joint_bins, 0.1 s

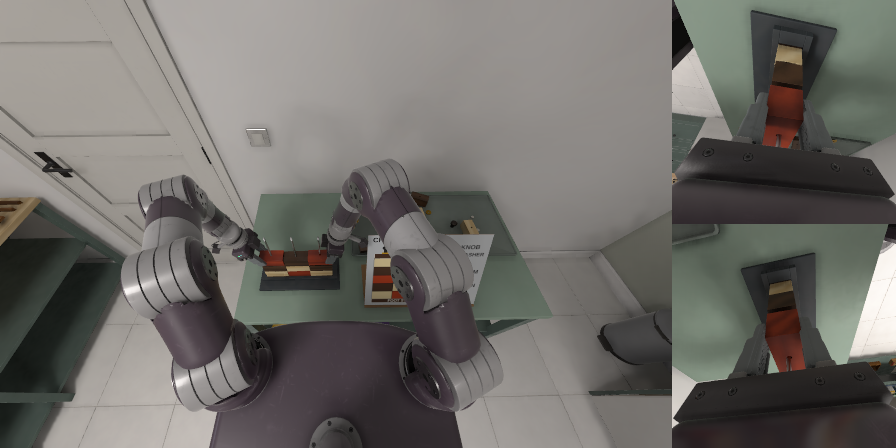R joints -24 48 21 91 36 18 -101, 432 23 164, 0 20 -98, -100 -2 -1, 39. L joints 23 40 44 74 -145 -37 36, 428 265 156, 0 -37 -93, 100 0 0, 40. Torso joints 893. Base. Head 0 54. Camera 16 2 939, 58 0 -81, 0 -100 0

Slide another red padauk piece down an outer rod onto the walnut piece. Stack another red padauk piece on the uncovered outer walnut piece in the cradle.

128 129 128 127 129 128 128 153 128 130 128 126 129 127 127 151 128 128 128 128 128 128
